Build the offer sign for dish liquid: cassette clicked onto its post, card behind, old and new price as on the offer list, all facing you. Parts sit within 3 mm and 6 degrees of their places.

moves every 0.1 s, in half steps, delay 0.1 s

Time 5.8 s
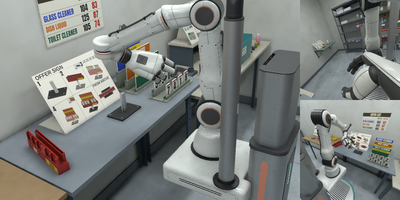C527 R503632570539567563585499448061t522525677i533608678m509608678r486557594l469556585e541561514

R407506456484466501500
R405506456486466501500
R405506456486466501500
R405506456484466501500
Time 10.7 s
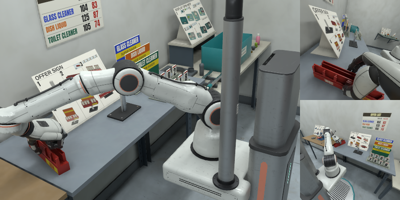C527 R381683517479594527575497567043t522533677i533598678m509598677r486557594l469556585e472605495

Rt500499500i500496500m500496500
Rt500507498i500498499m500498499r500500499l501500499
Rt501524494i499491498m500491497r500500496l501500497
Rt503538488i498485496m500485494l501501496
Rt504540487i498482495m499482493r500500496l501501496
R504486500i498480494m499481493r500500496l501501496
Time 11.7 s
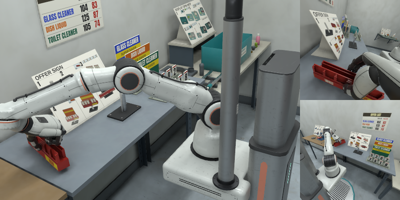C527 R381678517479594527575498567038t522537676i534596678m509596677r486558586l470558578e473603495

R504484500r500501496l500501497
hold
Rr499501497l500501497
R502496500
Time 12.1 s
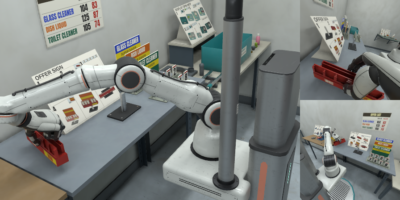C527 R382674517479594527574497567038t522537676i534596678m509596677r486559581l469559574e474602495

Rr499502499
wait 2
R504496502
R506494502
hold
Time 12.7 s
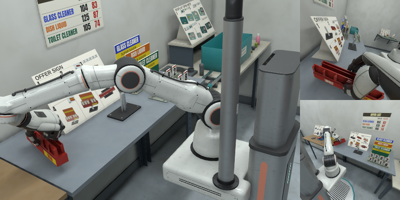C527 R381673517479594527575497567038t522537676i534596678m509596677r485561580l469560572e474602495

hold
hold
R498486504500492500500
R493474510500482502500
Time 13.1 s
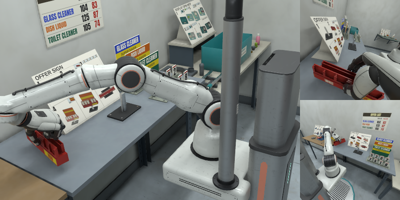C527 R382673518479594527574497567038t522537676i534596678m509596677r485561580l469560572e474601495

R489460517500474502500
R485452521500466500500
R483448521500462500500
R481448521500462502500
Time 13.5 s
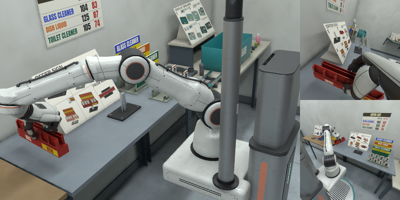C527 R378665521474594521557498582038t522537676i534596678m509596677r485561580l469560572e481592498

R480446523500464502500
R482448525500464500500
R486450525500462500500
R490454525500462502500
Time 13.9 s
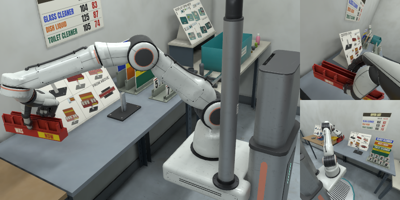C527 R373654525469594512532498595038t522537676i534596678m509596677r485561580l469560572e489583502

R496458530500464502500
R504462534500464502500
R515468543500462502500
R529472552500462502500
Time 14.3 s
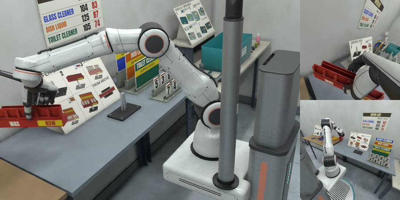C527 R371647531467594504507498600038t522537676i534596678m509596677r485561580l469560572e497576505

R548484565500462502500
R565494575500464502500
R579502581500464502500
R583502580500464502500
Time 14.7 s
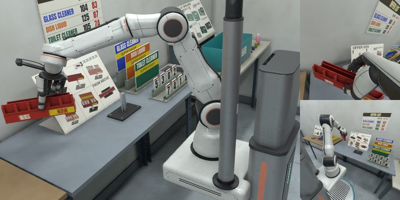C527 R380645543466594494478498598038t522537676i534596678m509596677r485561580l469560572e515566512

R583504580500466500500
R579504577500470500500
R577502573500474500500
R574500569500480502500
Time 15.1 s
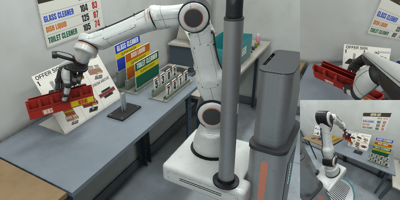C527 R397646559469594485453498588038t522537676i534596678m509596677r485561580l469560572e533562515

R570500565502484500500
R572502567502486498500
R574500567500486500500
R576500567500488500500
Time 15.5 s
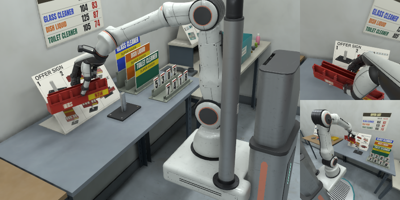C527 R413647574471594482441497581038t522537676i534596677m509596677r485561580l469560572e542561515

R576500567500488500500t505539487
R578500567500486498500
R583500572500486498500
R585500574500486500500
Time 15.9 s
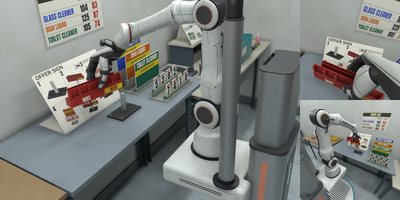C527 R432648591473594478432497573038t522537676i534596678m509596677r485561580l469560572e545560514

R583500572500486500500
R582506570500484498500
R574512565500480498500
R545524541500480498500
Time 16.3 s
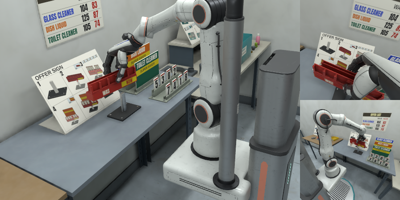C527 R451649606475594475424497565038t522537676i534596678m509596677r485561580l469560572e543561520

R519530517500484498500
R504522502500490498500
hold
hold
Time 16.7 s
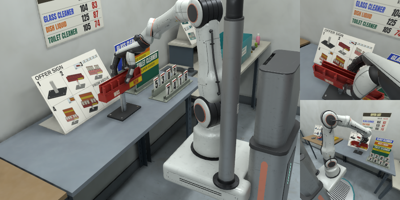C527 R455654610478594473418497557038t522537676i534596678m509596677r485561580l469560572e541562525

hold
R502498498
hold
R500498498
R500500496
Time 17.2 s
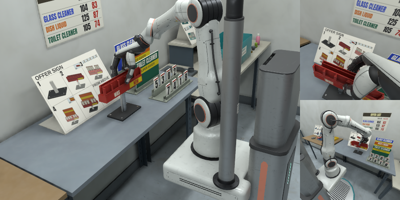C527 R455654610479594473418497557038t522537676i534596678m509596677r485561580l469560572e541562525

hold
hold
hold
R502498498500498502500
R502502496
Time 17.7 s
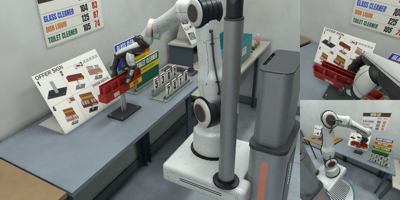C527 R455654609479594473418497557038t522537676i534596678m509596677r485561580l469560572e541562525

R502506494498498502500
R502506494
R502506496500498500500
R502508498
